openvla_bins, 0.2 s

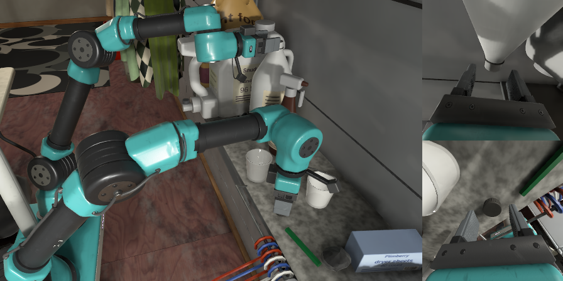R 180 147 764, -1 81 59, -30 56 -77, 60. L 173 -298 913, 93 -21 30, -37 -55 75, 61. Camera 609, 1 -81 -59

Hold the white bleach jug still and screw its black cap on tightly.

128 138 135 128 128 128 163 140 126 132 128 128 128 165
